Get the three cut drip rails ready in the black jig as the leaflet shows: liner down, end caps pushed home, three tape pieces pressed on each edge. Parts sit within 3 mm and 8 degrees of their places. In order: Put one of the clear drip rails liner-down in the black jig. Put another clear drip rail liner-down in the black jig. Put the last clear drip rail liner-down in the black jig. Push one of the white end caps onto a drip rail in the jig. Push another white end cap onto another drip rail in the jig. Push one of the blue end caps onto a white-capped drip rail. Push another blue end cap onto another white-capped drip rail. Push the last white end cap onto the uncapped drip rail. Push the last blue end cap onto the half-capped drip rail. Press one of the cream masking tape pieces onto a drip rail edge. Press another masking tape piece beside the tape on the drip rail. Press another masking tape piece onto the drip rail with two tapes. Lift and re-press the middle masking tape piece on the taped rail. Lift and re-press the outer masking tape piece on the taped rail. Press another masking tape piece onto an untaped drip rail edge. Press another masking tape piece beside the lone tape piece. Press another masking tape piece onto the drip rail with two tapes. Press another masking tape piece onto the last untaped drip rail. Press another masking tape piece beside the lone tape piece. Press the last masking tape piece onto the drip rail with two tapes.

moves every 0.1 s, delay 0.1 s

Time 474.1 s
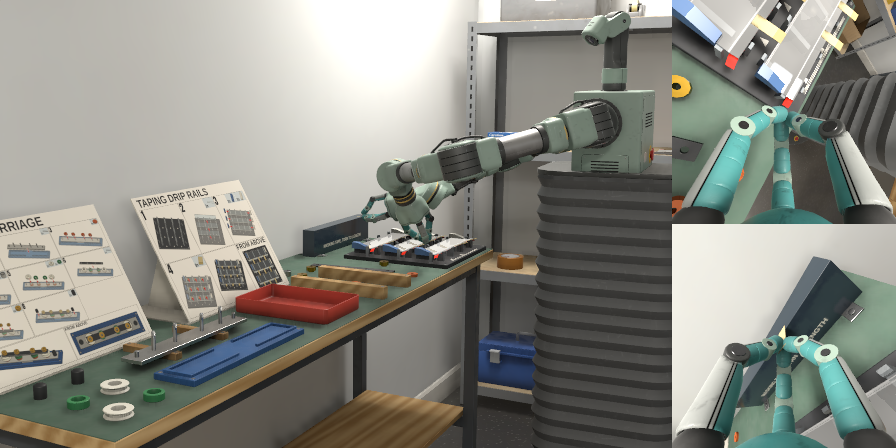C509 R525608947417534544530594483000t500491647i506503646m494504646e634560945 L561611854540580545564441550000t500509646i511503647m500496644e573549768

R546495454498500496500e511505511
R550500444497501495500e508514502
R551502437496501494500e505519495
R551502434496501493500
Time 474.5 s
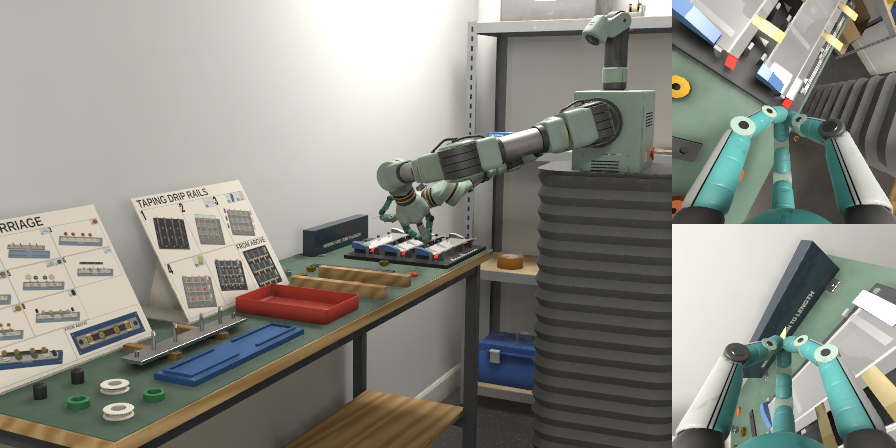C509 R540607932419539543534592481000t500491647i506503646m494504646e639561950 L561611855540580545564441550000t500509646i511503647m500496644e573549768

R551502433496500493500
R551503433496500493500 Li495501498
R552503433496500493500 L502499501
R551503433497501493500e501540462 L504500505
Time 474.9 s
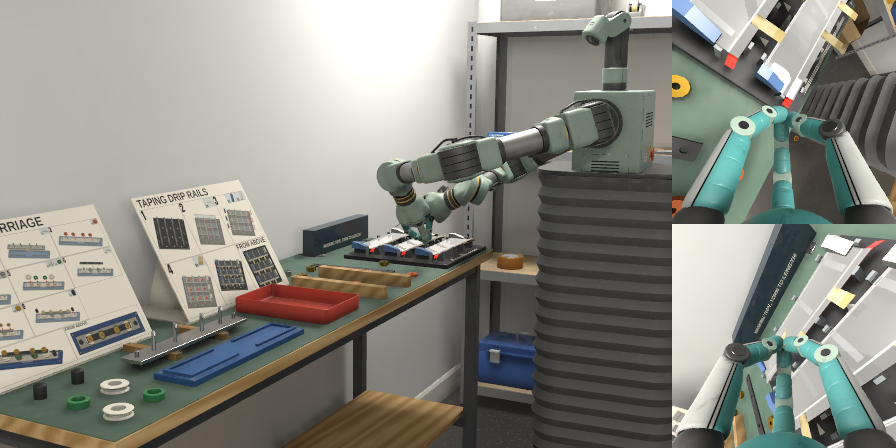C509 R556608910422547541541588477000t500491647i506503646m494504646e640570945 L561611854540580545564441550000t500509646i511503647m500496644e573549768

R551503433497501493500e503543455 L507501510
R550504434497501493500 L511502518
R549505436496500493500 L514503523
R544508444497500495500 L514503524
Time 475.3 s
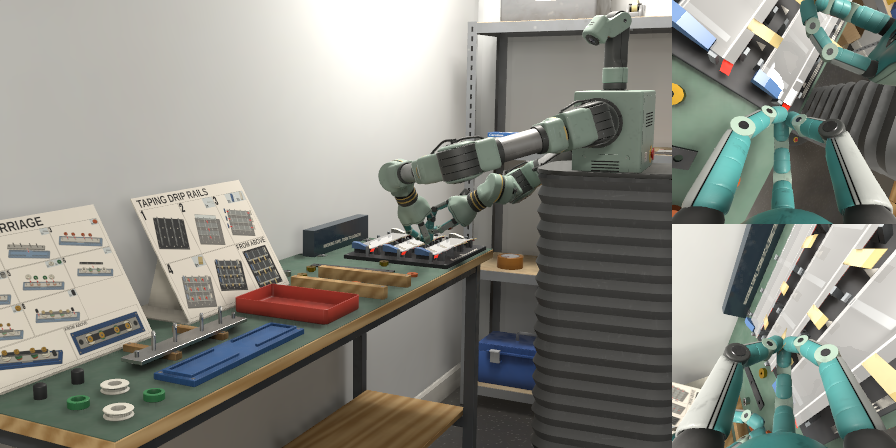C509 R572610889426555540548584474000t500491647i506503646m494504646e641583932 L563612858540580545563441550000t500509646i511503647m500496644e573550770

R537511454498500496500 L512503520
R526513468
R517512480 L504500507
R509508491 L502499502
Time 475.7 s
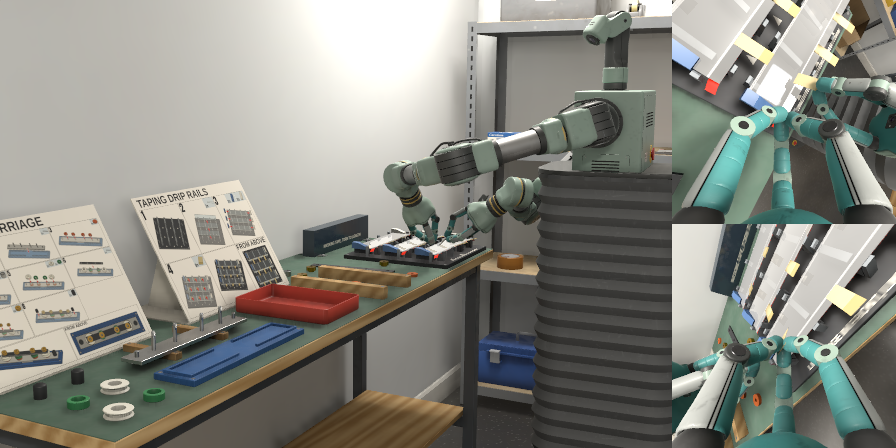C509 R583614874429559538552581472000t500491647i506503646m494504646e647597916 L567613864540580544564441550000t500509646i511503647m500496644e572552775

R505504496
hold
hold
hold
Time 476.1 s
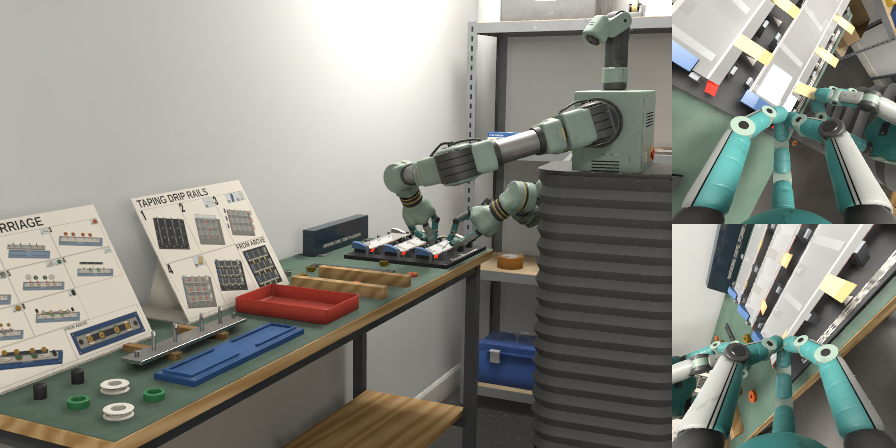C509 R584616873429559538552581472000t500491647i506503646m494504646e648599914 L567613864540580545564441550000t500509646i511503647m500496644e572552775

R503502499 L507500509
R504505498500501500500 L513502518
R506507498 L519505528
R506507498 L522507533
